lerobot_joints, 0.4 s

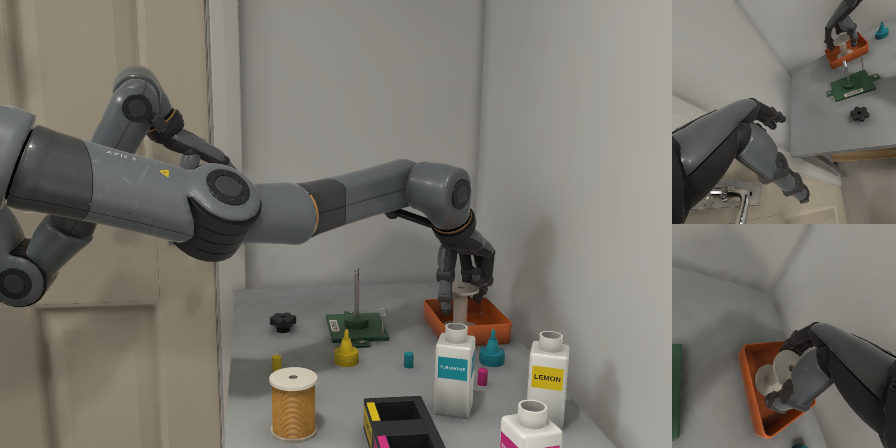R joints 63 23 -34 41 52 -56 -5, 798 -190 906, -1 0 -100, 93 37 -1, 64, tips 17 6 123, 27 87 125, 6 87 124, -13 41 66. L joints 22 -3 -21 129 -12 -115 20, 493 113 1034, 0 0 -100, -100 0 0, 96, tips 17 13 122, 29 -106 123, 6 -107 125, -18 -107 121. Torso joints 657. Base. Camera 48 -1073 1300, 49 84 -23, 86 -51 0
{"right_j1.pos": 63.1, "right_j2.pos": 23.5, "right_j3.pos": -33.6, "right_j4.pos": 40.7, "right_j5.pos": 52.3, "right_j6.pos": -55.8, "right_j7.pos": -5.3, "right_grip.pos": 67, "right_thumb_x.pos": 16.8, "right_thumb_y.pos": 6.5, "right_thumb_z.pos": 123.3, "right_index_x.pos": 27.2, "right_index_y.pos": 86.9, "right_index_z.pos": 124.5, "right_middle_x.pos": 5.6, "right_middle_y.pos": 87.1, "right_middle_z.pos": 124.4, "right_ring_x.pos": -13.1, "right_ring_y.pos": 40.5, "right_ring_z.pos": 66.4, "left_j1.pos": 22.0, "left_j2.pos": -3.0, "left_j3.pos": -20.8, "left_j4.pos": 128.5, "left_j5.pos": -12.2, "left_j6.pos": -115.1, "left_j7.pos": 20.1, "left_grip.pos": 100, "left_thumb_x.pos": 16.8, "left_thumb_y.pos": 12.6, "left_thumb_z.pos": 122.0, "left_index_x.pos": 29.1, "left_index_y.pos": -106.0, "left_index_z.pos": 123.5, "left_middle_x.pos": 5.6, "left_middle_y.pos": -106.9, "left_middle_z.pos": 124.6, "left_ring_x.pos": -18.0, "left_ring_y.pos": -107.0, "left_ring_z.pos": 121.0, "t1.pos": 656.5, "forward.pos": 0.0, "left.pos": 0.0, "turn_left.pos": 0.0}

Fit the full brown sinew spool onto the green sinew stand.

{"right_j1.pos": 63.4, "right_j2.pos": 28.1, "right_j3.pos": -30.6, "right_j4.pos": 50.8, "right_j5.pos": 52.8, "right_j6.pos": -64.7, "right_j7.pos": -4.0, "right_grip.pos": 73, "right_thumb_x.pos": 16.8, "right_thumb_y.pos": 3.4, "right_thumb_z.pos": 123.3, "right_index_x.pos": 27.2, "right_index_y.pos": 89.9, "right_index_z.pos": 124.5, "right_middle_x.pos": 5.6, "right_middle_y.pos": 90.1, "right_middle_z.pos": 124.4, "right_ring_x.pos": -13.3, "right_ring_y.pos": 40.4, "right_ring_z.pos": 65.9, "left_j1.pos": 22.0, "left_j2.pos": -3.1, "left_j3.pos": -20.9, "left_j4.pos": 128.5, "left_j5.pos": -12.2, "left_j6.pos": -115.2, "left_j7.pos": 20.1, "left_grip.pos": 100, "left_thumb_x.pos": 16.8, "left_thumb_y.pos": 12.7, "left_thumb_z.pos": 122.0, "left_index_x.pos": 29.1, "left_index_y.pos": -106.0, "left_index_z.pos": 123.5, "left_middle_x.pos": 5.6, "left_middle_y.pos": -106.9, "left_middle_z.pos": 124.6, "left_ring_x.pos": -18.0, "left_ring_y.pos": -107.0, "left_ring_z.pos": 121.0, "t1.pos": 656.5, "forward.pos": 0.0, "left.pos": 0.0, "turn_left.pos": 0.0}
